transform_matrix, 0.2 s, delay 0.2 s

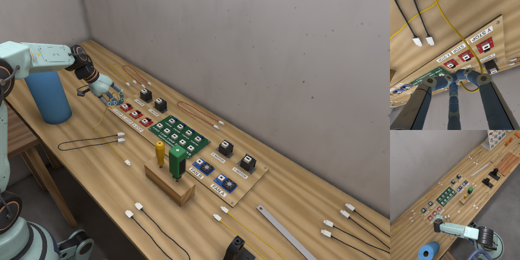R 499 167 997, 43 -18 -89, 84 44 31, 4, tips 0 -3 144, 12 3 145, -13 4 145. Base. Camera 64 -654 1679, 55 48 -69, 69 -73 4
matrix: -0.335 0.840 0.428 0.499 0.878 0.443 -0.182 0.167 -0.343 0.314 -0.885 0.997; gripper: 0.004; thumb: 0.000 -0.003 0.144; index: 0.012 0.003 0.145; middle: -0.013 0.004 0.145
base: 0.000 0.000 0.000

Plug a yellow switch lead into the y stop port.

matrix: -0.149 0.864 0.480 0.545 0.981 0.192 -0.041 0.223 -0.128 0.465 -0.876 0.982; gripper: 0.002; thumb: 0.000 0.004 0.140; index: -0.012 -0.004 0.130; middle: 0.011 -0.003 0.131
